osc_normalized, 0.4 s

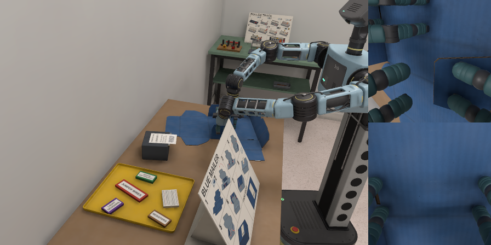R 540 -91 15, 0 0 -100, 1 100 0, 100, tips 19 -57 131, 19 59 131, -19 58 131, -19 -57 131. L 602 14 51, -1 -63 -78, 1 78 -63, 37, tips 18 28 112, 19 -25 109, -19 -25 110, -19 26 111. Base. Camera 816 1331 795, -2 -87 -49, -100 0 4

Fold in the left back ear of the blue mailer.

[-0.002, -0.002, 0.001, 0.000, 0.000, 0.000, -0.72, 0.000, 0.000, 0.000, 0.000, -0.006, 0.004, 0.000, 0.000, 0.000, 0.000, -0.006, 0.001, -0.001, -0.097, -0.160, 0.154, 0.000, 0.010, 0.38, 0.003, -0.012, -0.016, 0.000, 0.000, 0.000, 0.000, 0.000, 0.000, 0.000, 0.000, 0.000, 0.000, 0.000, 0.000]
